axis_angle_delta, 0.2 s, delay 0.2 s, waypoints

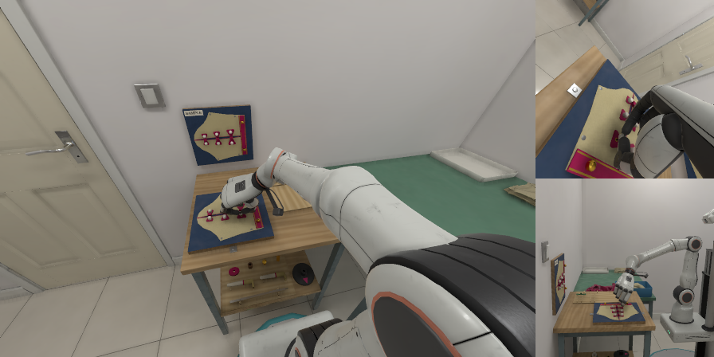R 509 126 40, 35 -5 -94, 15 99 0, 0, tips 24 52 155, 26 79 157, 9 64 89, -15 60 79, -32 59 72. Base. Head -14 37. Camera 25 136 553, 78 -19 -60, -24 -97 0

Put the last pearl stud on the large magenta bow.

position: 0.3 -0.2 -0.7; rotation: -0.24 0.85 0.47 0.7; gripper: 0.1; thumb: 0.2 1.2 -0.6; index: 0.2 -1.1 -0.6; middle: 0.0 -0.1 0.0; ring: 0.0 0.0 0.0; little: 0.1 0.0 0.1
base: 0.0 0.0 0.0
